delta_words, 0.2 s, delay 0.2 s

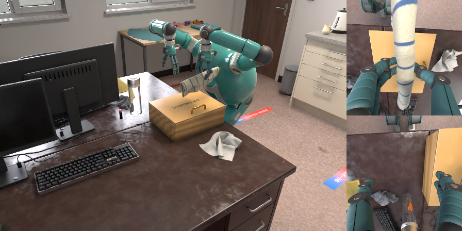R -18 572 1540, 0 100 0, 56 0 -83, 126, tips 0 -75 145, 12 74 147, -12 74 147. L 168 545 1350, -1 100 0, 56 0 -83, 23, tips 0 22 145, 12 -19 147, -12 -16 147. Base. Camera 810, 0 51 86, 100 -1 0

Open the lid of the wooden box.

R right 0t500501500i500499500m500499500 L right 0 close 15t500479492i500517494m500516494 B500518500
